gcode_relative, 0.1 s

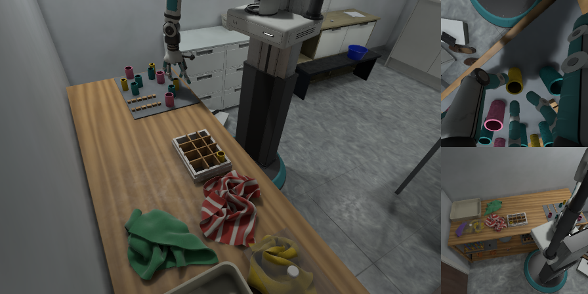R 307 -327 88, 0 0 -100, 95 -31 0, 42, tips 0 -29 147, 112 -36 130, 17 24 147, -17 23 146, -113 -37 129. Base. Camera 1054 738 769, -54 -50 -68, -71 70 5

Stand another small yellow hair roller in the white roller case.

G91 G1 X-0.2 Y-0.2 Z-4.5 A0.0 B0.0 C0.0 S29.1
M100 (thumb) 0.0 0.9 -1.0
M100 (middle) -2.1 -3.2 -0.7
